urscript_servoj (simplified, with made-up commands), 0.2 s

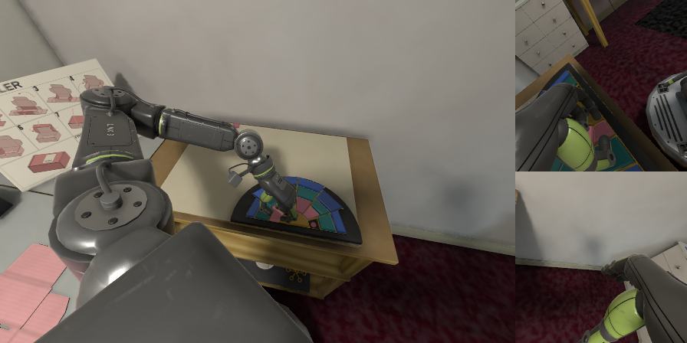R joints 76 42 -47 107 -123 103 -133, 520 -205 257, 0 0 -100, 100 0 0, 96, tips 15 -12 123, 21 106 124, 4 106 125, -13 107 122, -28 104 102. L joints 76 78 -97 126 105 -46 -33, 304 206 37, -18 -6 -98, -31 95 0, 14, tips 17 -27 107, 17 -66 109, 6 -45 63, -10 -43 56, -22 -42 51. Torso joints 312. Base. Head 44 49. Camera 77 55 538, 47 46 -75, 70 -72 0
right: servoj([1.3319, 0.7368, -0.8219, 1.8720, -2.1463, 1.7915, -2.3155])
right: rq_move(0)
right: set_thumb([0.015, -0.012, 0.123])
right: set_index([0.021, 0.106, 0.124])
right: set_middle([0.004, 0.106, 0.125])
right: set_ring([-0.013, 0.107, 0.122])
right: set_little([-0.028, 0.104, 0.102])
left: servoj([1.3188, 1.3573, -1.6873, 2.1948, 1.8334, -0.8078, -0.5818])
left: rq_move(218)
left: set_thumb([0.017, -0.027, 0.107])
left: set_index([0.017, -0.066, 0.109])
left: set_middle([0.006, -0.045, 0.063])
left: set_ring([-0.010, -0.043, 0.056])
left: set_little([-0.022, -0.042, 0.051])
set_torso([0.312])
set_base([0.000, 0.000, 0.0000])
set_head([0.7737, 0.8516])

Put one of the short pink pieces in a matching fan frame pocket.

left: servoj([1.3180, 1.3572, -1.6878, 2.1945, 1.8332, -0.8072, -0.5829])
left: rq_move(210)
left: set_thumb([0.017, -0.024, 0.107])
left: set_index([0.017, -0.067, 0.109])
left: set_middle([0.007, -0.044, 0.063])
left: set_ring([-0.011, -0.043, 0.055])
set_base([0.000, 0.000, -0.0001])
